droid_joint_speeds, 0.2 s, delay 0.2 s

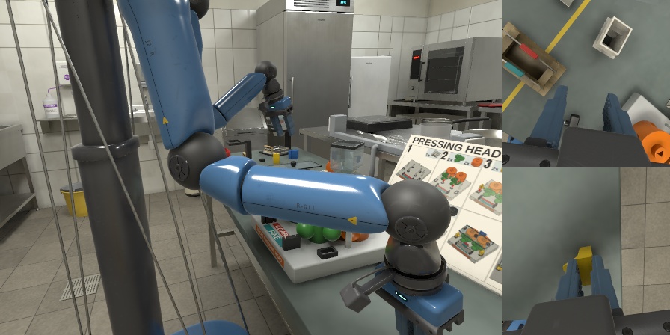R joints 31 5 86 10 -84 -54, 453 -400 838, 19 8 -98, 37 -93 0, 15. L joints 22 -12 138 0 -107 24, 374 334 1033, 32 13 -94, 70 -70 15, 44. Torso joints 781. Base. Camera 214 -726 1208, 3 96 -28, 100 -4 -3

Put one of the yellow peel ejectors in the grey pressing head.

[-0.13, -0.17, 0.55, -0.09, -0.26, 0.22, 0.91, 0.01, 0.00, 0.00, 0.01, 0.00, -0.01, 0.54, 0.000, 0.000, 0.000, 0.00]
